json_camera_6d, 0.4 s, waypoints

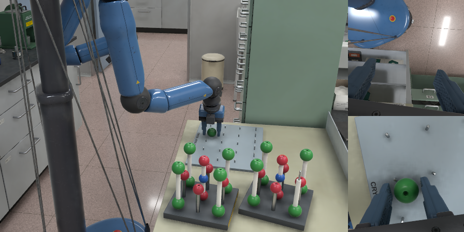R 152 63 1655, 6 76 64, 98 8 -18, 47. L -185 -116 1772, 0 91 40, 27 -39 88, 94. Base. Camera 761, 0 -91 -41
{"right": {"position": [0.152, 0.063, 1.655], "rotation": [0.190, -0.640, 0.745, 0.980, 0.079, -0.182], "gripper": 0.047}, "left": {"position": [-0.185, -0.116, 1.772], "rotation": [-0.964, -0.106, 0.244, 0.266, -0.390, 0.882], "gripper": 0.094}, "base": [0.000, 0.000, 0.000]}

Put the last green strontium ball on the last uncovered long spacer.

{"right": {"position": [0.152, 0.063, 1.655], "rotation": [0.190, -0.640, 0.744, 0.980, 0.078, -0.182], "gripper": 0.031}, "left": {"position": [-0.186, -0.116, 1.772], "rotation": [-0.964, -0.106, 0.244, 0.266, -0.390, 0.882], "gripper": 0.094}, "base": [0.000, 0.000, 0.000]}
